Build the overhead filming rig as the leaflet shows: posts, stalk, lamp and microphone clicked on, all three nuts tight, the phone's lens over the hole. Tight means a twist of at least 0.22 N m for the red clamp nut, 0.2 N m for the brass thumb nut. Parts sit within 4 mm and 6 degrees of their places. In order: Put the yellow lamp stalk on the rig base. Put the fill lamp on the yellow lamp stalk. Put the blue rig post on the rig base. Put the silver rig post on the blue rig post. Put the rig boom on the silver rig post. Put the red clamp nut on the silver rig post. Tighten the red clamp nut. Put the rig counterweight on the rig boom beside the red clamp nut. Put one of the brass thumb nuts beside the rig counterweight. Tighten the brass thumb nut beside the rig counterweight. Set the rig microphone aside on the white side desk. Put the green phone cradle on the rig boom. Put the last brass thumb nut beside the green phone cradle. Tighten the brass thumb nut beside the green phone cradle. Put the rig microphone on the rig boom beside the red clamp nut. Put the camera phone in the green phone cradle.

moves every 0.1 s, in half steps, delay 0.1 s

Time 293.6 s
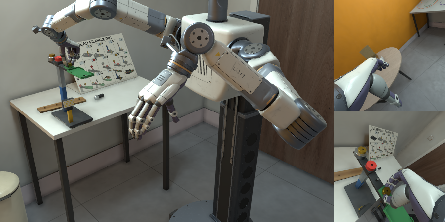C526 R385634645499600501545500589018t515527624i524561625m506560625r490540561l479540555e442555579 L489602434500600500585500553096t515512623i521394624m504394625r487393622l472396602e576603435

R498500501498616501500r500501497l500501498
R499500503499598498500t501509498i499495499m500495498r500500499l500500499
R499500503497556499500t500501500i500499500m500499500r500500501l500499501
R499500503498524501500t500498500i500502500m500502500
R501500502499510503500t501496500i500504500m500504500
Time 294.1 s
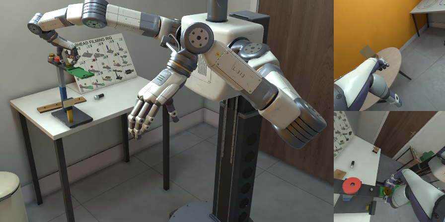C526 R385634645500600501594500535020t514526624i524562626m507561626r490540559l478540554e431567594 L489602435500600500585500553096t515512623i521394624m504394625r487393622l472396602e576603435

R499500503500486500500t501495500i500507500m500508500r500500502l501500502e506490493
R499500503500438500500m500508500r500500503
R499500503500400500500t501500500i500503500m500505500r500501503l500500502
R502498499500382500500t500502500m500501499r500501503l500500502e553446419
R502496499502378499500t500503500r500500502
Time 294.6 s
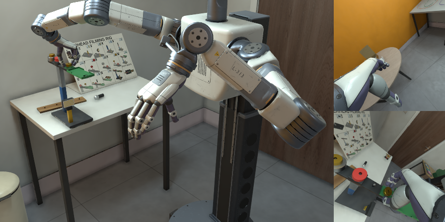C526 R385635645499600500570501571032t515522624i524569626m507570626r490541563l478540556e434563588 L489602435500600500585500553096t515512623i521394624m504394625r487393622l472396602e576603435

R500498500502378499500r500500502l500500502
R499500503502380499500
R499500503502380499500r500500502
R499498503501380502500t500505500i500494500m500496500r500499501l501499501
R501498502501380502500
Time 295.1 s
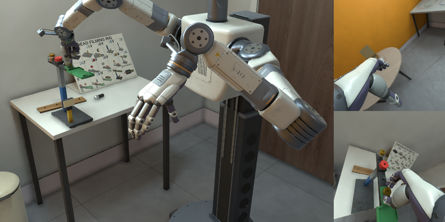C526 R385634645500600500474500597029t515525624i524569626m507569625r490541566l478540559e448545579 L489602434500600500585500553096t515512623i521394624m504394625r487393622l472396602e576603435

R500500500501400502500t499500500i500494500m500496500
Rt500499500i500494500m500495501
R497502499i500498499m500496500
R499500496500504500500m500495500
R500500496500524500500m500494500
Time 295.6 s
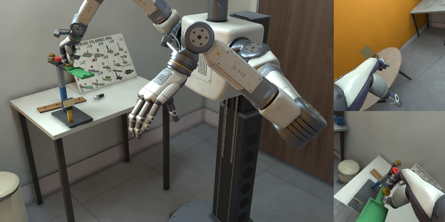C526 R384634646499600500428499570022t515524625i524562626m507562625r490540566l479539559e454530598 L489602435500600500585500553096t515512623i521394624m504394625r487393622l472396602e576603435

R502500499500562500500t500504499i500498499m500499499
R502500499500594500500t501510498i499495499m499496498r500500499l500501499
R500500496500610500500t501516496i499492498m499495496r500500497l500500497e466590413
R499500496500616500500t502518495i498491498m499493497
R498500501500616500500i498490497r500500497l501500497
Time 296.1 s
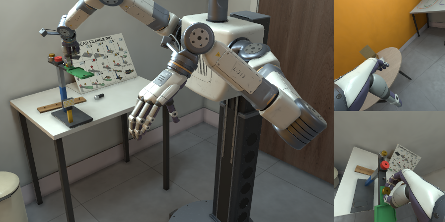C526 R385634645500600500487500599018t514528624i524562625m506560625r490540564l479539557e449543580 L489602434500600500585500553096t515512623i521394624m504394625r487393622l472396602e576603435

R498500501500614500500t504516496m500492497r500500497l501501497
R498500501498616501500r500500497
R498500501498616501500r500500497l500500498e441556571
R498500501498618501500r500500497l500500498
R499500503499596498500
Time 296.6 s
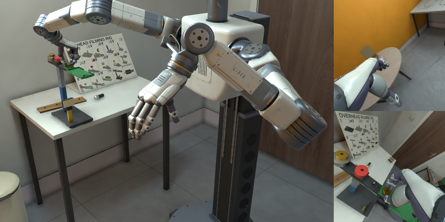C526 R385634645499600501575500566017t513528624i524562625m506560625r491540560l479540554e436561585 L489602434500600500585500553096t515512623i521394624m504394625r487393622l472396602e576603435

R499500503499556498500
Rt505516495i498490497r499501498l500501499
hold
hold
R499500503498502501500t503511498i499492498m500496499r500501499
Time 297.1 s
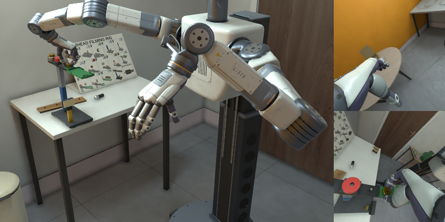C526 R385634645500600501593500536017t515528624i523562625m506559625r490541557l479541552e431567595 L490602434500600500585500553096t515512623i521394624m504394625r487393622l472396602e576603435

R499500503498506501500t501504499i500497499m500499499r501500500
R499500503500508500500t500499500i500501500m500501500r500500501
R499500503500500500500t500497500i500503500m500503500
R499500503501460502500t500496500i500505500m500505500
R499500503501414502500t501496500i500507500m500509500r500500502l500498502e535462432
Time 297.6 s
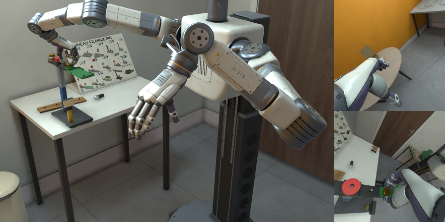C526 R385634645500600500593500536022t514525624i524564626m506562625r490541558l479541552e431567596 L489602434500600500585500553096t515512623i521394624m504394625r487393622l472396602e576603435

R500498500500386500500t501498500i500505500m500508500r500498503l500499505
R501496497502378499500t501501500i500502500m500505500r500499506l500499505
R502498499502378499500m500501500
R501500502502378499500m500499500
R499500503502378499500r500500502l501500502
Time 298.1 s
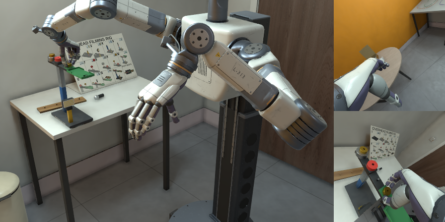C526 R385634645500600500523501597030t515524624i524569626m506570625r490539563l478539557e442555579 L489602434500600500585500553096t515512623i521394624m504394625r487393622l472396602e576603435

R498500501503380501500t500505500i500494500m500495500r500501502l501500503
R500498500500380500500r500501502
R500500500500386500500t500499500i500494500m500495500l500500501
R499500498501428502500t500498500i500494500m500495500
R499502498501474502500i500499500m500495500
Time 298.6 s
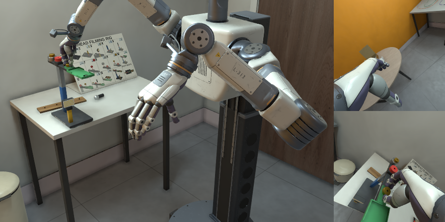C526 R385634646500600500432500573023t515525625i524564626m506564625r490540566l479539560e453532593 L490602434500600500585500553096t515512623i521394624m504394625r487393622l472396602e576603435

R499502496500500500500m500495500
R500500496500514500500m500495500
R502500499498546501500t500505499i500496499m500499499
R503500501498582501500t501511498i499492498m500496498r500500498l500500498
R499502498500608500500t501517496i498490497m500493496r500500497l501500497e467588399
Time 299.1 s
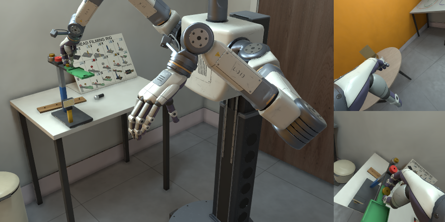C526 R385634646500600500443500582020t515526624i524563626m506560625r490540566l479539560e453532593 L490602435500600500585500553096t515512623i521394624m504394625r487393622l472396602e576603435

R498500494500614500500t502517495i498490497
R499500496500618500500t503517495i498489497m499493497r500500497l501501497
R498500501500616500500t505516496r500500497
R498500501500614500500l500500498
R497500499498614501500r500500497l500500498
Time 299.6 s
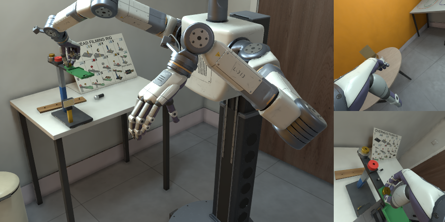C526 R385634645499600500537500593017t513528624i524561626m505559624r490540561l479540555e443554579 L490602434500600500585500553096t515512623i521394624m504394625r487393622l472396602e576603435

R497502499498616501500e441552584
R498500501497608499500t504512497i499491497m500495498
R499500503497576499500t501504499i500497499m500498499r500500501
R499500503498536501500t500499500i500501500m500501500l500500501
R498500501500514500500t500497500i499504500m500503500
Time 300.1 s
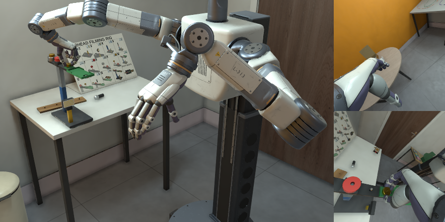C526 R385634645500600500593500536018t512527624i524561626m505559625r490540560l479540554e431566594 L489602435500600500585500553096t515512623i521394624m504394625r487393622l472396602e576603435

R499500503500500500500t501495500i499505500m500505500
R499502503500460500500t502494500i499509499m500509500r500500502l500500502
R499500503498414501500t502498500i500505499m501507500r500501503
R500498500500386500500t502501500r500501503e550450416
R502496499502380499500t501503500r499500503l500500502
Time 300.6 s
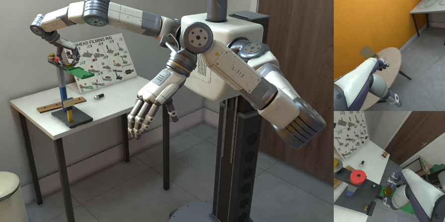C526 R385635645499600499576501565032t514522624i523570625m506569625r491541562l478540556e433564590 L489602435500600500585500553096t515512623i521394624m504394625r487393622l472396602e576603435

R502496499502378499500
R499498503502378499500r500500502l500500502
R499500503500380500500i500499500
R498500501501378502500t500504500i500496500m500496500r500500501l501499502
R500498500501378502500
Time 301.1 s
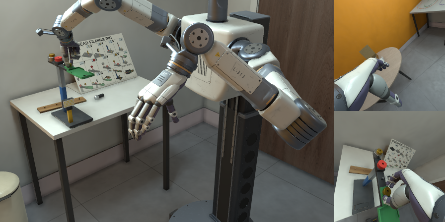C526 R385634646500600499483501599029t515525624i524569625m506569625r490541565l478540558e447547579 L489602434500600500585500553096t515512623i521394624m504394625r487393622l472396602e576603435

R500500500503386501500t500499500i500496500
R499500498501428502500i500496500m500496500
Ri500496500m500496500
R499500496500500500500i500496500
R500500496500514500500i500496500m500496500
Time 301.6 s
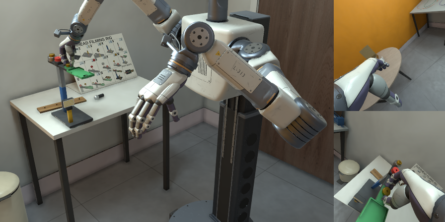C526 R384634646499600500428500570024t515524624i524563625m506562625r490540566l479539560e454530598 L489602435500600500585500553096t515512623i521394624m504394625r487393622l472396602e576603435

R502500499500546500500i500501500m500499500
R503500501500582500500t501507499i499498499m500498499r500500499l500500499
R502502499500606500500t501513497i499495498m500495497r500500497l500500498
R498500494500614500500t502518496i499491498m499493497l501500497e461588435
R499500496500616500500i499491498r500500497
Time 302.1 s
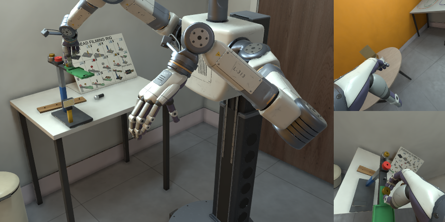C526 R385634645499600500479500598018t514528623i524562625m506560624r490540564l479539558e450541582 L490602434500600500585500553096t515512623i521394624m504394625r487393622l472396602e576603435

R498500501500614500500i498490497m499493498r500500497l501501497
R498500501498616501500
R498500501498616501500t504514496r500500497l500500498
R498502501498618501500r500500497l500500498
R498500501499608498500t503511497i499493498m500496498r500500498e452544588
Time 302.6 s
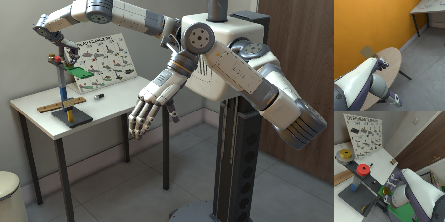C526 R385634645499600501570500571017t513528624i523562625m505559624r490540560l479540555e437560583 L489602434500600500585500553096t515512623i521394624m504394625r487393622l472396602e576603435

R499500503499574498500t501504499i500498499m500498499r500500501l500501500
R499500503498536501500t500499500i500501500m500501500l500500501
R499500503498514501500t500497500i500503500m500503500
R499500503498502501500t501495500i500505500m500505500l501500501
R499502503500464500500
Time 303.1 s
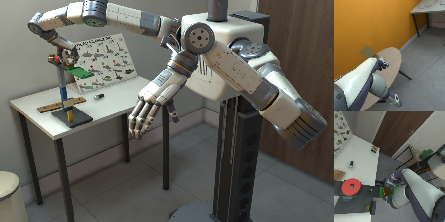C526 R385634645500600501594500533022t512526624i523564625m506562625r490540561l478540554e431566596 L490602434500600500585500553096t515512623i521394624m504394625r487393622l472396602e576603435

R501502502500422500500t501499500i500504500m500505500r500500501
R500498500500396500500t501501500r500500502l500500502
R501496497500394500500m500504501e552446432
R500496500502392499500r500500502
R499498503502392499500t501501501m501501501r500500502l500500502
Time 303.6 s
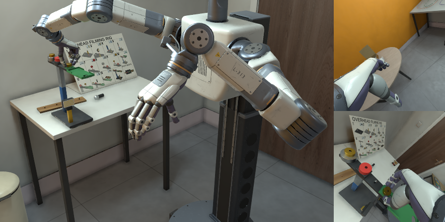C526 R385634645500600500551501586029t514524624i523569625m506568625r490540563l479540556e438559583 L490602434500600500585500553096t515512623i521394624m504394625r487393622l472396602e576603435

R499500503502390499500r500500502
R500500500501390502500t501504500i500495500m501495500r500500503l500499503
R500498500501392502500t501506500
R500498500501400502500i500495500m500494500
R500500500500438500500t499500500i500495500m500495500
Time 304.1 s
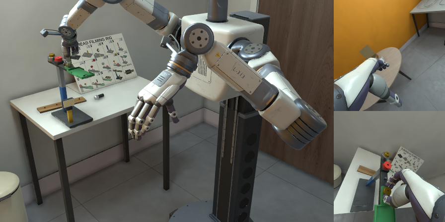C526 R385634645500600500462500592022t515527625i523564625m507564625r490540566l478539560e450541582 L489602434500600500585500553096t515512623i521394624m504394625r487393622l472396602e576603435

Rt499499500i500499500m500495500
Rt500507498i500497499m500498499r500500499l501500499
Rt501516496i499495498m499498498r500500497l501500497
Rt502521494i499493498m499495497
Ri499492498r500500497l501500497
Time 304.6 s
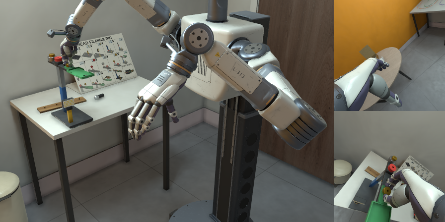C526 R385634645500600500445500584019t515529624i524564625m506562625r490540565l479539558e452534590 L489602434500600500585500553096t515512623i521394624m504394625r487393622l472396602e576603435

Ri499490497m500493497r500500497l501500497
Rt502517495r500500497
R498500501500508500500r500500497l500500498
R500500500500540500500r500500497l500500498
R500500500500574500500
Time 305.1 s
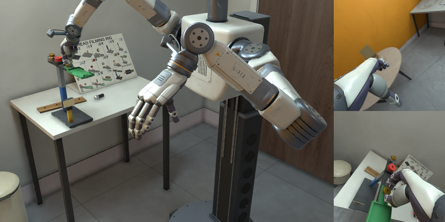C526 R385634645500600500449500586018t514529624i524563625m506561625r491540560l479539554e452535589 L489602434500600500585500553096t515512623i521394624m504394625r487393622l472396602e576603435

R500500500500596500500t504518495r500501498l500501498
R500500500500602500500
R500500500500602500500
R501500502500602500500i498491497r499501499l500501499
R501500502500602500500
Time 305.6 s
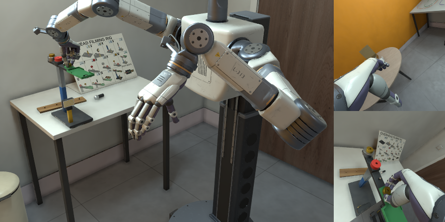C526 R385634645499600500527500596017t514530624i524563625m506561625r491540558l479540552e444553578 L489602434500600500585500553096t515512623i521394624m504394625r487393622l472396602e576603435

R501500502499602498500e448550562
R501500502499602498500t505517495r500501499l500501499
R501500502497596499500t504513496i498493498m500495498
R501500502498566501500t501504499i499497499m500498499
R501500502498534501500t499499500i500501500m500501500r500499501l500499501
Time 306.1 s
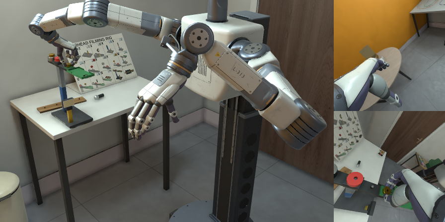C526 R385634645500600500590500544018t515529624i524563625m506561625r490542556l478542551e432566591 L489602434500600500585500553096t515512623i521394624m504394625r487393622l472396602e576603435

R503500501500514500500t500497500i501503500m500503500
R503500501500500500500t500496500i500505500m500505500
R499500503500458500500t501496500i500505500m500506500r500500503l501498502
R499500503500414500500r500500504l501499505
R500498500500388500500t501500500i500501500e549448420
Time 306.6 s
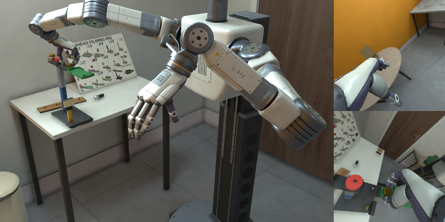C526 R385635645499600500586501551029t514524624i524569625m506567625r490541559l478540553e432566593 L489602435500600500585500553096t515512623i521394624m504394625r487393622l472396602e576603435

R501496497502380499500r500501504l500500503
R502496499502380499500r500501503l500500502
R501498502502378499500r500500502l500500502e560418478
R499500503502380499500r500500502
R498500501502382499500t500505500i500495500m500496500r500499502l500500502
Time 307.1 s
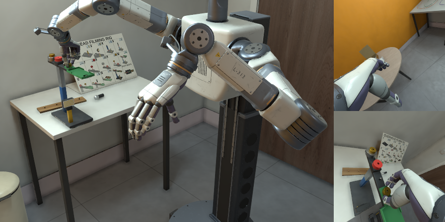C526 R385634645500600500502500600029t515525624i524569625m506569625r490541564l478539558e445551578 L489602434500600500585500553096t515512623i521394624m504394625r487393622l472396602e576603435

R500500500500380500500
R499500498500388500500t500501500i500495500m500496500
R499500498501428502500i500495500m500496501
Ri500495500m500496501
Ri500499500m500495500
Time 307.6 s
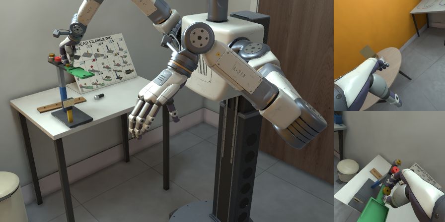C526 R385634646500600500428500570022t515525625i524563626m506563626r490540566l478539560e454530598 L490602435500600500585500553096t515512623i521394624m504394625r487393622l472396602e576603435

Rm500494500
Rt500505499i499497499m500498499
Rt501512497i499493498m500495497r500500498l501500498
Rt502518495i498491497m499492495r500500497
R502500499500516500500t501516496l501500497
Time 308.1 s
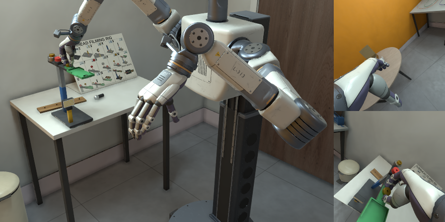C526 R385634645500600500428499569019t515527624i524561625m506561626r490540565l479539559e454530598 L489602435500600500585500553096t515512623i521394624m504394625r487393622l472396602e576603435

R502500499500542500500t501517496i498492498m499491497r500500497
R502500499500562500500i499491497m500491496r500500497l501500498
R502500499500572500500t501517495l501500498
R500500500500574500500t502517495m500490496r500500497l500500498
R500500500500572500500t502518495i498491497l500500498
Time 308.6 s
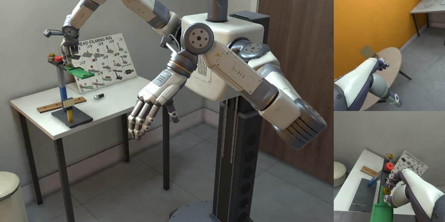C526 R385634645499600500464499593018t515528624i524560625m506561625r491540561l479539555e451538585 L489602434500600500585500553096t515512623i521394624m504394625r487393622l472396602e576603435

R502500499500570500500r500501497l500500498
R502500499500572500500t503519494i498491497m500490495l500501498
R502500499500572500500l500501498
R500500500500572500500t503520494i498490497m500489495r499501499
R500500500497572499500r499501499l500501499
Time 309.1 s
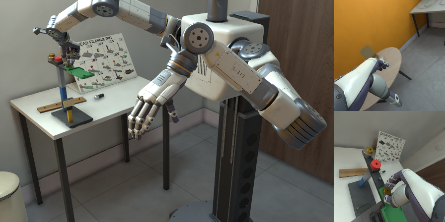C526 R385634645499600501525499597018t515528624i524560625m507561625r491541557l479540552e444553578 L489602434500600500585500553096t515512623i521394624m504394625r487393622l472396602e576603435

R502500499497572499500
R502500499498570501500t503522493i497489496m499488495r500501499l500501499
R500500500500570500500
R500500500500572500500r500501499
R500500500500572500500e470524562
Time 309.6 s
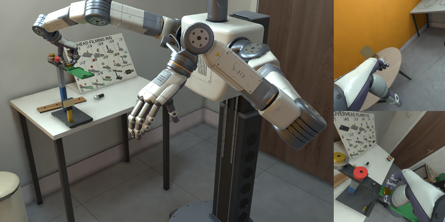C526 R385634645499600501577500564018t515528624i524560625m506561625r490542556l478542551e435563586 L489602434500600500585500553096t515512623i521394624m504394625r487393622l472396602e576603435

R502500499498556501500
R502500499497530499500
hold
hold
hold
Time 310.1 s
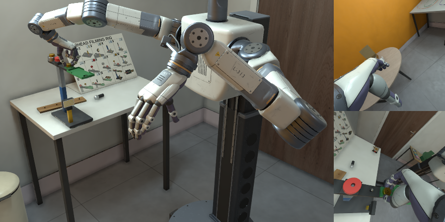C526 R385634645500600500593500536018t515528624i523560625m506561625r490543556l478542551e431567595 L489602435500600500585500553096t515512623i521394624m504394625r487393622l472396602e576603435

R500500500500502500500t503517495i499491497m499491496
R500498500500506500500t501506499i500497499m500497499
R500498500501508502500t500499500i500501500m500501500
R500500500501500502500t500497500i499503500m500503500
R500500500500458500500t500495500i499505500m500505500
R500500500500412500500i500508500m500507500r500500503l500499504
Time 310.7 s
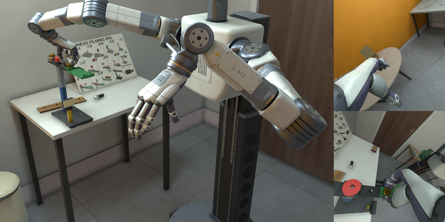C526 R385634645499600501594500533022t514525625i524562626m506563626r490543556l478542551e431567596 L489602434500600500585500553096t515512623i521394624m504394625r487393622l472396602e576603435

R499498498500386500500t500499500r500499504l500499503
R501498497502382499500t500502500i500503500m500503500r500498507l501498506e558440427
R501498502502380499500r500499504l500500503
R499500503502378499500r500501504l500500503
R499498503502376499500r500500502l500500502
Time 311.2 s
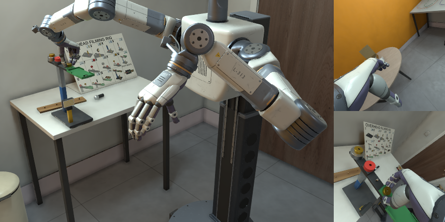C526 R385634645499600500534501594030t515524625i523569625m506569626r490541562l478540556e442555580 L490602434500600500585500553096t515512623i521394624m504394625r487393622l472396602e576603435

R500498500502378499500t500506500i500495500m500494500r500499504l501499503
R500498500500380500500
R500500500501388502500t500503500i500495500m500494500r500499502
R500502500501428502500t500500499i500495500m500494500
R500502500501472502500i500495500m500494500
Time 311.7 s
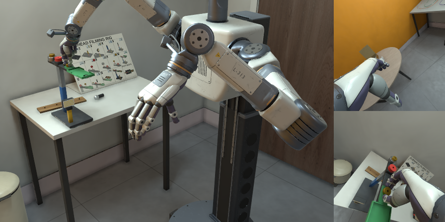C526 R385634645500600500437500578022t516527625i523564626m506564626r490540566l479539560e453532593 L489602434500600500585500553096t515512623i521394624m504394625r487393622l472396602e576603435

Ri500499500m500494500
Ri500498499m500499499
Rt500511498i499495498m500496498r500500498l500500499
Rt501519495i499490497m500492495r500500497l500500497
Rt502524493i498487496m499488494l501500497
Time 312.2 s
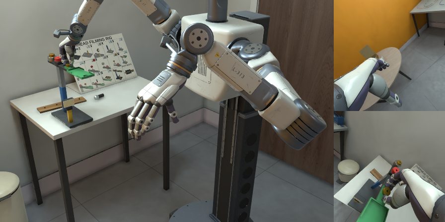C526 R385634645500600501428499570020t515526624i524562625m506560626r490540566l479539559e454530598 L489602434500600500585500553096t515512623i521394624m504394625r487393622l472396602e576603435

R499500498500516500500r500500497
R499500498500542500500r500500497l501501498
R500500500500562500500t503522493l500500498
R500500500500570500500m500489495r500500497l500500498
R500500500500572500500r500500497l500500498
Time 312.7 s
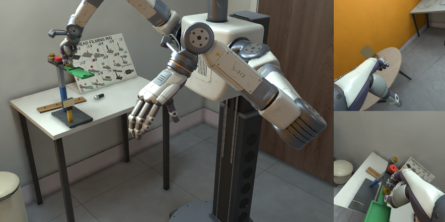C526 R385634645500600500447499585017t514528624i524561625m505559625r490540561l479540555e452535589 L489602434500600500585500553096t515512623i521394624m504394625r487393622l472396602e576603435

R500500500500572500500
R500500500500572500500t504523493r500501497l500501498e473554474
R500500500500572500500
R500500500500572500500
R500500500500570500500t505522493r499501499l500501499
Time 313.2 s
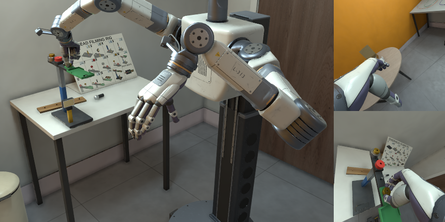C526 R385634645499600500507500600017t514528624i524561625m506559625r490541558l479540552e446550578 L489602434500600500585500553096t515512623i521394624m504394625r487393622l472396602e576603435

R500500500498570501500
R500500500498572501500
R500500500497572499500r500502499l500501499
R498500501499572498500
R498500501500572500500
